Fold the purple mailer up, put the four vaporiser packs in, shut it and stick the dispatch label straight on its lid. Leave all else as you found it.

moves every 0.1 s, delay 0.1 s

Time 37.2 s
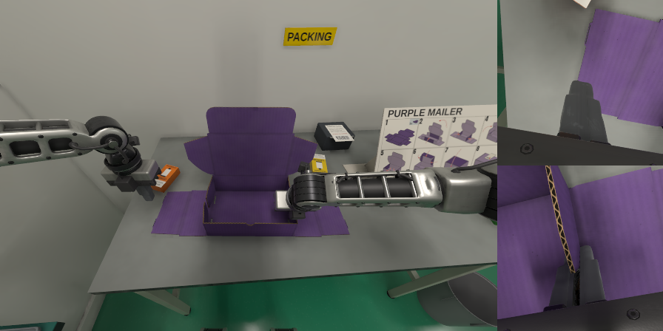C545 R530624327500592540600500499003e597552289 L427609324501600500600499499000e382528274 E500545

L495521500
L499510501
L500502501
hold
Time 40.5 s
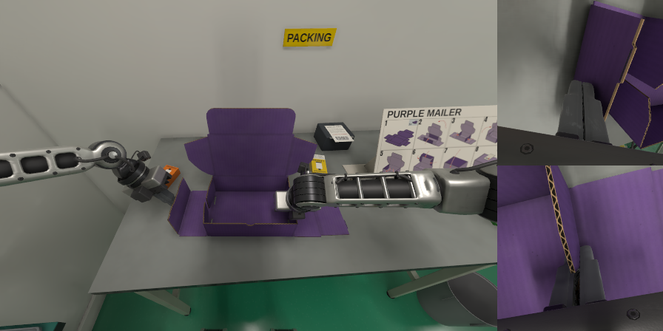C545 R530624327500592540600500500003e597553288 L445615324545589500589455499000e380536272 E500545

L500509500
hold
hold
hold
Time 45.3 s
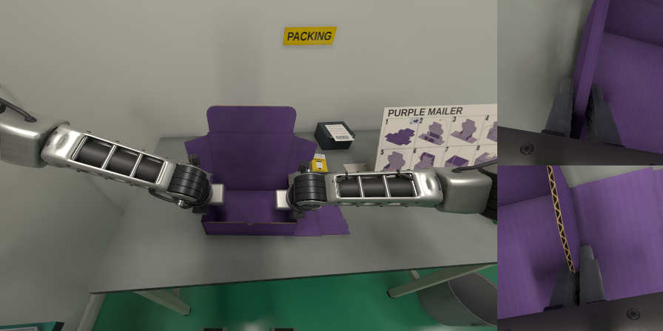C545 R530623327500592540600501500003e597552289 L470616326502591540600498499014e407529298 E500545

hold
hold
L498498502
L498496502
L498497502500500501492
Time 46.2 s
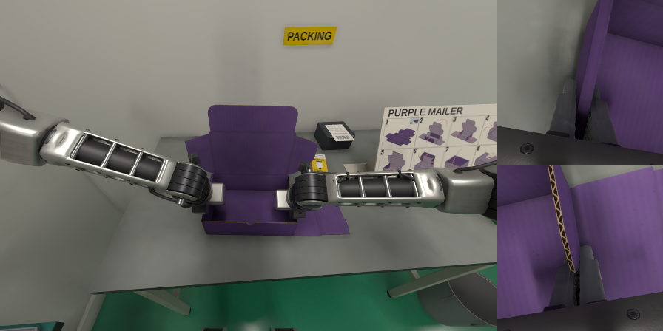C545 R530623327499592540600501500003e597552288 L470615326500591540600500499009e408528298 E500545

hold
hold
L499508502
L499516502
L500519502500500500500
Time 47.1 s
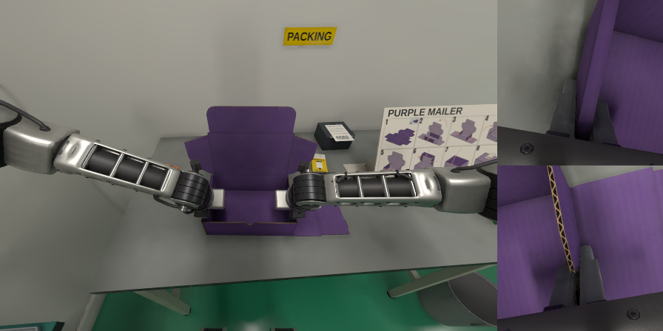C545 R530623327500592540600500499003e597553289 L470621327501591541600500499010e409533298 E500545

L500518497
L500518497
L500516497
L500511498
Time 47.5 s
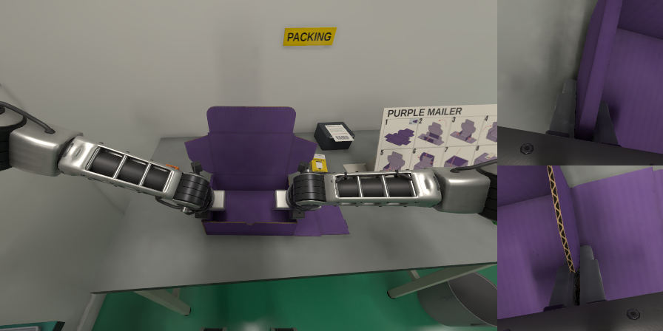C545 R530623327500592540600500499003e596553289 L470622327500591540600500499010e409534299 E500545

L500506500
L500505500
hold
hold
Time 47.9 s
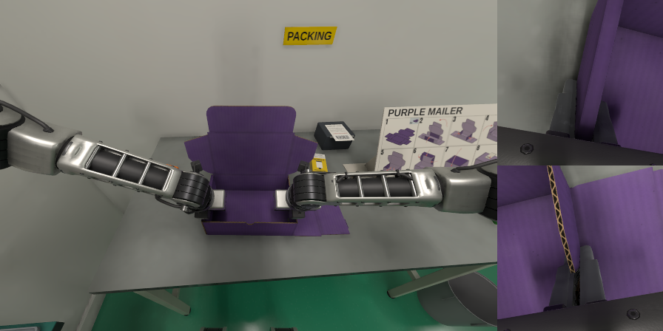C545 R530623327500592540600500499003e597552289 L470622326500592539600500499009e409533298 E500545

R501505500500500500517
R501498500499500500500
R501482498496500500500e502486502
R501464497494500500500
R504455495493500500500
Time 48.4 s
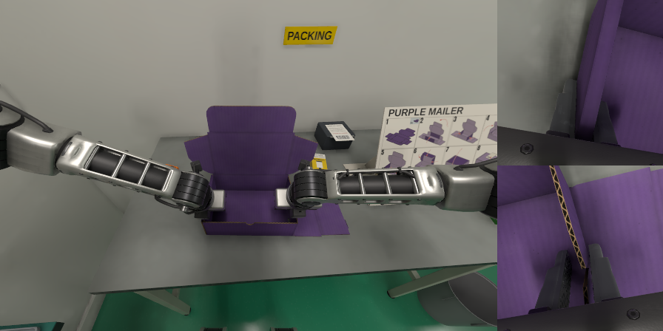C545 R530620326500593537600500499020e597550289 L470623326500592539600500499009e409533298 E500545

R510456494492500500500
R526468496492500500500
R541483498492500500492
R549495500492500500500e530486472
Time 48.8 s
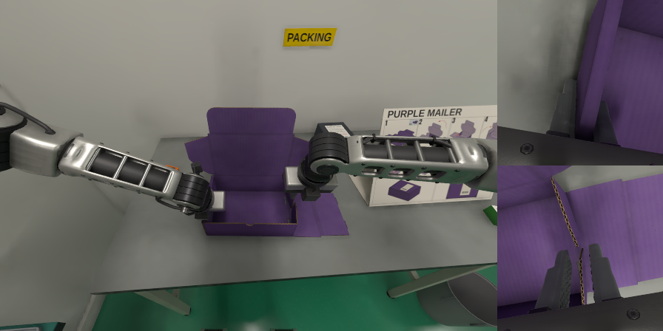C545 R535603324500596527600500499020e603541287 L470623326501592539600500499009e409534298 E500545

R550502501492500500495
R551504501492500500500
R551506500492500500495
R546515500492500500500
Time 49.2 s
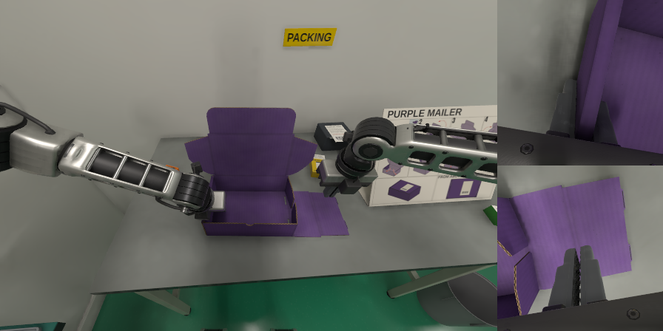C545 R557602324499599515600501499004e615537274 L470623326500592539600500499009e409534298 E500545

R539526500492500499500
R527535499492500499500
R515537499494500500500
R506524499496500500500
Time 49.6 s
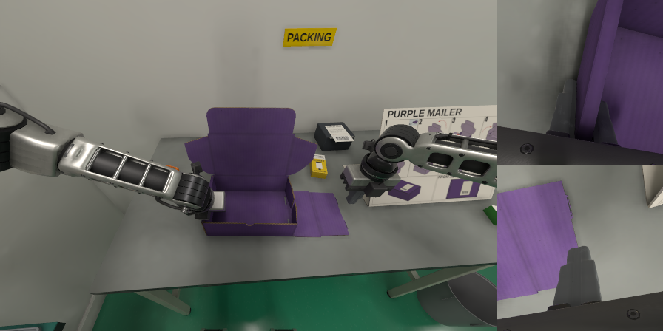C545 R574612323500600503600500499000e618539268 L470623326500592539600500499009e409534298 E500545

hold
hold
hold
R499509501
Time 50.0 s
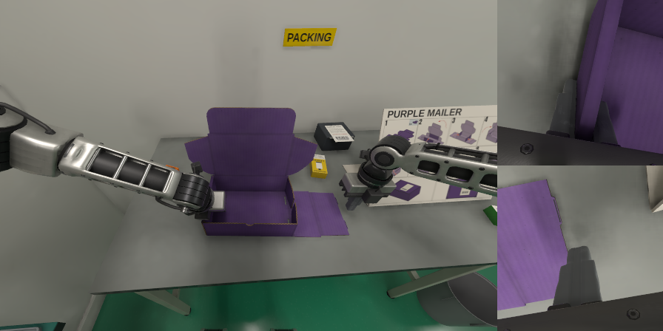C545 R575618323499600499600501500000e617541269 L470623326500592539600500499009e409534298 E500545

R498518501
R497520500
R497516500e496504505
R493509501e496501506
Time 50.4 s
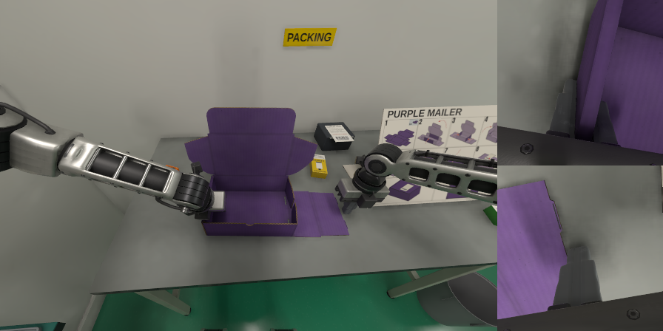C545 R574625323500600499600500499000e616544270 L470623326500592539600500499009e409534298 E500545

R489501501501500501500
R490496500500500508500
R490489500500500516500
R488483500500499520500
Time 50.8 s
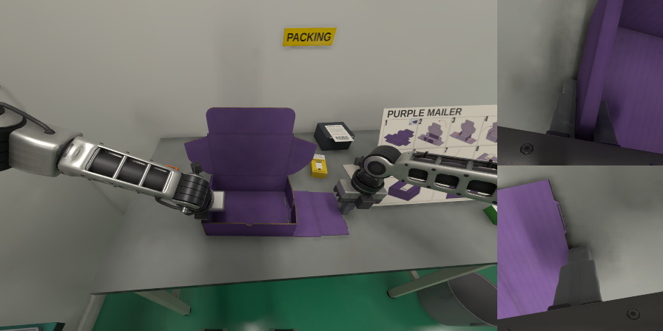C545 R573625323494600500600506499000e616543271 L469623326500592539600500499009e409534298 E500545

R485481500500499520500
R477478500500499521500
R469478500500499520500
R458485500500499515500
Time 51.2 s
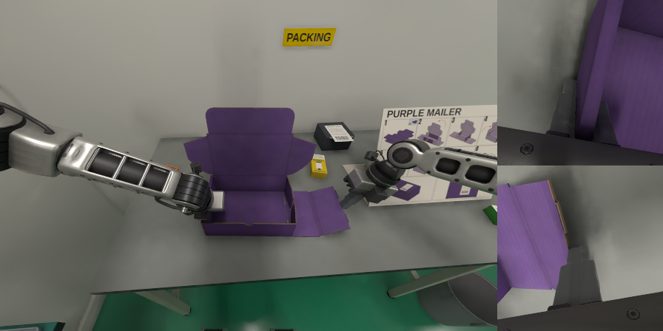C545 R569615324467594500594533499000e620542264 L469623326500592539600500499009e408534298 E500545

R455495500500499509500
R471499501500500506500
R487505500
R497517500500500499500e497501505
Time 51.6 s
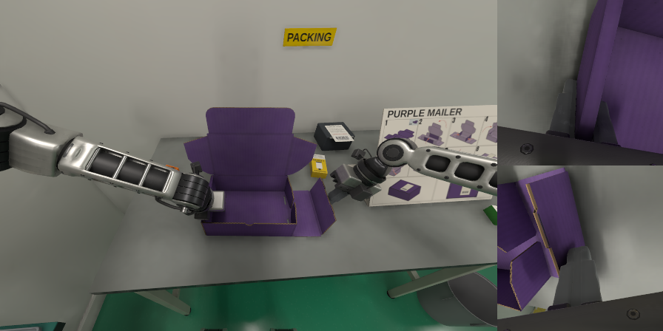C545 R555613323456590500590544499000e618543266 L469623326500592539600500499009e409534298 E500545

R501526500500500493500e494504509
R500528500500500489500e491508512
R497522500500500489500e490505514
R494500501500500496500
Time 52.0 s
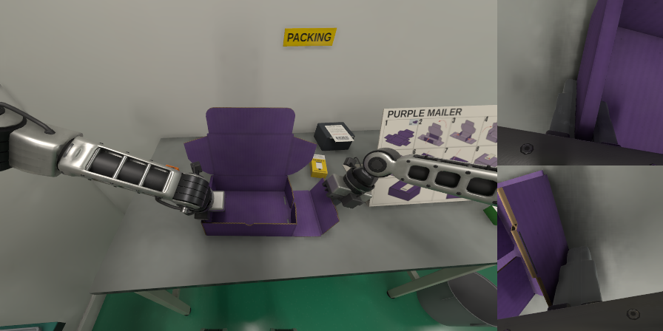C545 R555623323466594500594534499000e616545270 L469623326500592539600500499009e409534298 E500545

R491477501500500504500
R485467501500500508500
R482471501500500509500
R498494500500500507500
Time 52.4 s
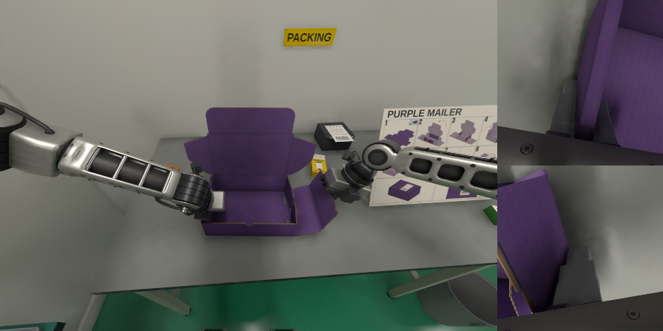C545 R550614323461592500592539499000e616544271 L469623326500592539600500499009e409534298 E500545

R518518500500500504500
R520531500
R508529501500500501500
R494510501500499502500
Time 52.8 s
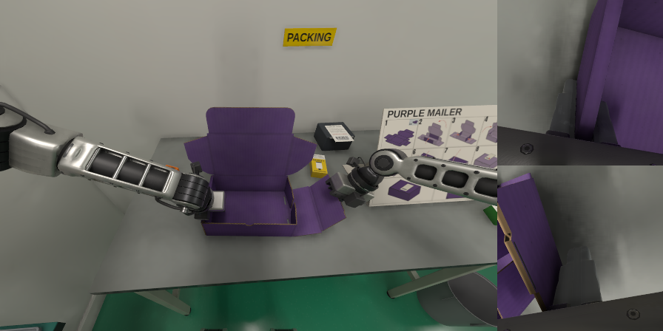C545 R555622323456590500590544499000e617546268 L469623326500592539600500499009e409534298 E500545

R486488501500500504500
R479472501500500504500
R473466500500500504500
R465470500500500503500e494493512
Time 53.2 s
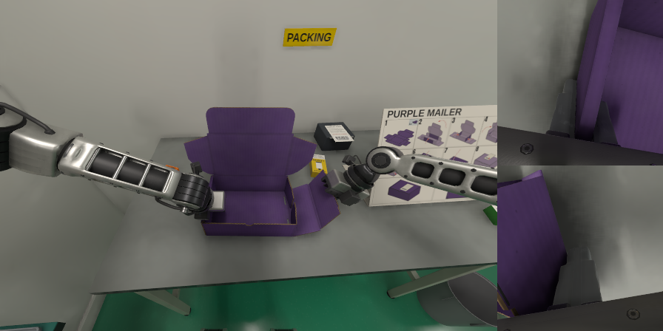C545 R548615323451587500587549500000e617546269 L469623326500592539600500499009e409534298 E500545

R461477501500500501522e490493518
R469483501
R480487501500500500529
R486494500500500499500
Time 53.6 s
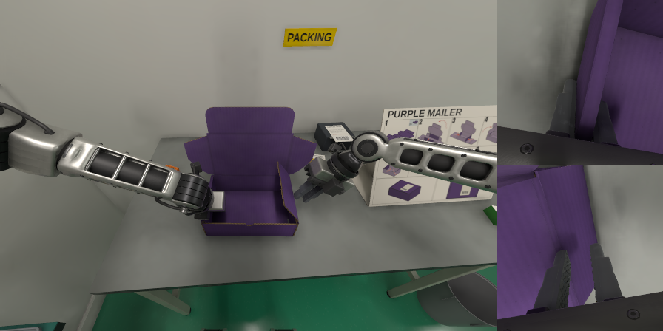C545 R535606324451587500587549499034e613544275 L470623326501592540600500499009e409534298 E500545

R485503500500500496519
R485510500499500491500
R487514500500500486510
R490517501504500484500
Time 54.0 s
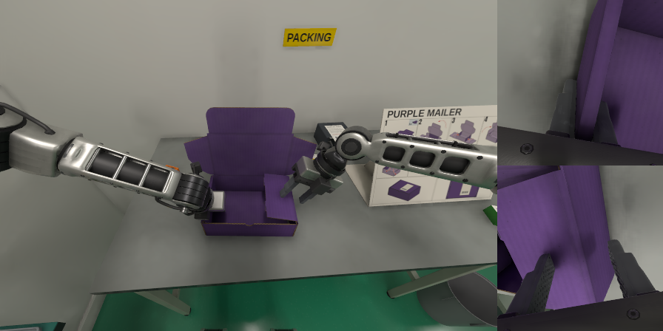C545 R528607324459591500591541499066e609543280 L469623326500592540600500499009e409534298 E500545

R493519502508500484494
R498519503510501484500
R502517504512502485483
R504514503514502486500
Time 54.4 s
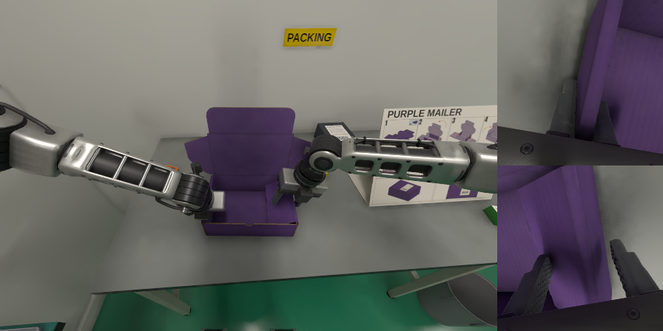C545 R526614324481597512598519502048e601544288 L470623326500592540600500499009e409534298 E500545

R505512503514503487480
R506508504515503490500
R505504504516502494481e496503502
R506500503511501497500
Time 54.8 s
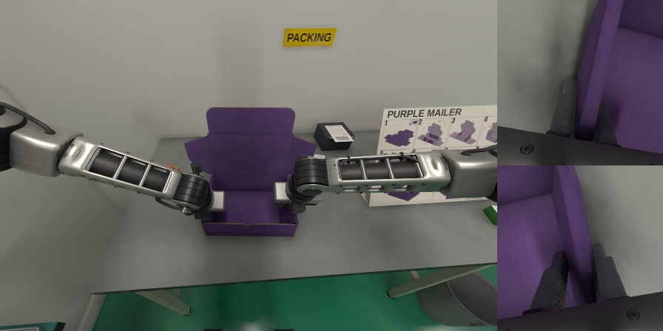C545 R528618325498594535600502500025e596546291 L470623326500592540600500499009e409534298 E500545

R507499503
hold
hold
hold
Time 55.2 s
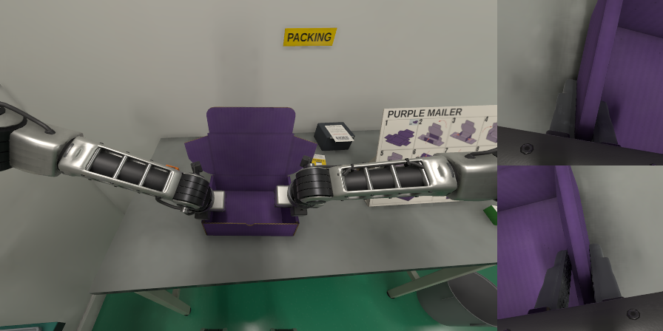C545 R529617325498591540600502499020e597545290 L470623326500592540600500499009e409534298 E500545

hold
R504499502
R504498502
hold
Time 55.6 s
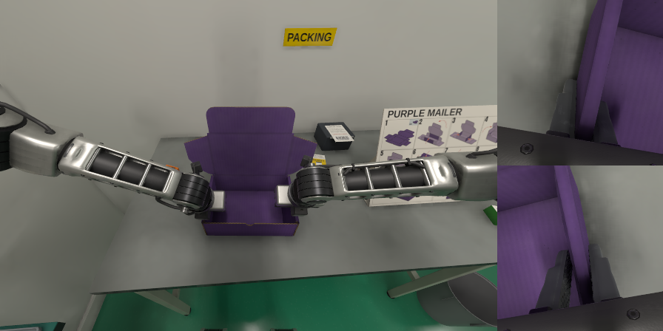C545 R529617325498591540600503499019e598545290 L470623326500592540600500499009e409534298 E500545

hold
hold
R502500502
hold
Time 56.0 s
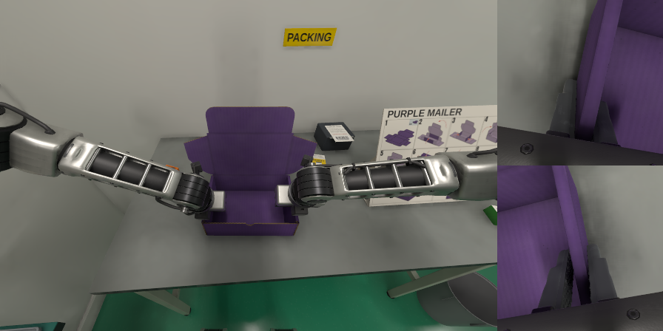C545 R529616326499591540600502499016e598545290 L470623326500592540600500499009e409534298 E500545

R502498502
R502497502
R502497502
hold
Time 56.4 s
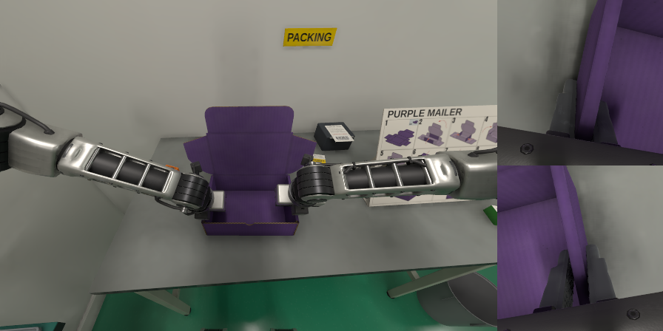C545 R529616326499591540600501499014e598545290 L470623326501592540600499499009e409534298 E500545

hold
hold
R501497502
R501495502
hold
